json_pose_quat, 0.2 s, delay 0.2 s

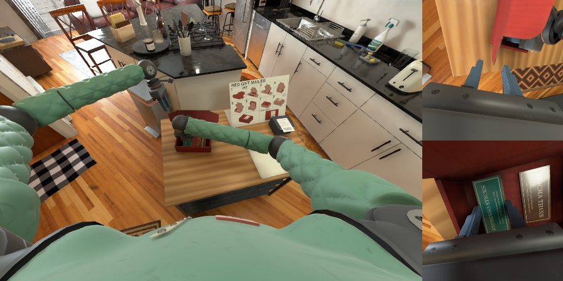R 675 127 43, 25 -2 -97, -8 -100 0, 48. L 782 229 217, -20 -24 -95, -98 7 19, 38. Base. Head -3 54. Camera 138 1 777, 57 -3 -82, -5 -100 0
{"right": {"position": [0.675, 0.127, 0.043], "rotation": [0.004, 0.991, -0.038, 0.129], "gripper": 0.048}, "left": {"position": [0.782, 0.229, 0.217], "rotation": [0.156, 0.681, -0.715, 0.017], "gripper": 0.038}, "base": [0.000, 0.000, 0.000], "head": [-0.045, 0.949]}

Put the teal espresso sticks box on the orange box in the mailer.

{"right": {"position": [0.675, 0.128, 0.029], "rotation": [0.004, 0.991, -0.038, 0.128], "gripper": 0.062}, "left": {"position": [0.781, 0.230, 0.217]}, "head": [-0.043, 0.946]}
